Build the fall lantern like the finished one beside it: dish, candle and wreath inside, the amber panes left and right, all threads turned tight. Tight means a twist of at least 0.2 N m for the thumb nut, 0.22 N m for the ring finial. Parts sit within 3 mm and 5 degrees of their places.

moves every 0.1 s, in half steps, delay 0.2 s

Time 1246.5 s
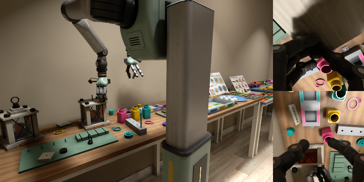C512 R489531541500600500563500422030t500476645i523602629m500523646r477601631e555430555 L441563508499600501529499596018t500515643i523490644m500479647r477492644e420440456

L500502494500612500500e501506502
L500502494500614500500e501506502
L500500494500616500500e503502503
L498502494500614500500
L498502494500616500500
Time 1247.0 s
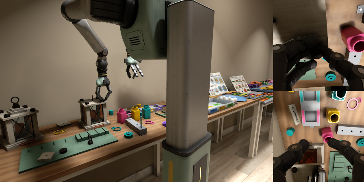C512 R489531541500600500563500422030t500476645i523602629m500523646r477601631e555430555 L441563508500600501598500522018t500515643i523490644m500479647r477492644e421439456

L498500494500592500500
L497500497500546500500t500491497m500516494
hold
hold
hold
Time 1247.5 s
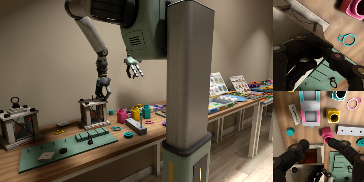C512 R489531541500600500563500422030t500476645i523602629m500523646r477601631e555430555 L442563507500600501591500460018t500516644i523490644m500480647r477492644e425435458

L497502497501502502500t500495499m500508498
L495500497501506502500t500499500m500500501e493512498
L495500497500506500500t500501500m500499500r500499500e488516495
L495502497500498500500i500499500e488516495
L497500497501454502500t500501499i500498500m500499499r500498500e479528489
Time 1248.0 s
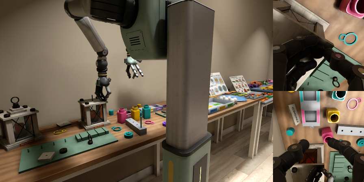C512 R489531541500600500563500422030t500476645i523602629m500523646r477601631e555430555 L441563507500600501590500456021t500517644i523490644m500479647r477491644e423436457

L497500497501406502500i500497500r500498500e466550482
L497500497500384500500t500504500i500495500m500495500r500495500
L497498497500380500500t500504500m500496500
L499498498500382500500t500504500m500498500
L501498498500380500500m500501500
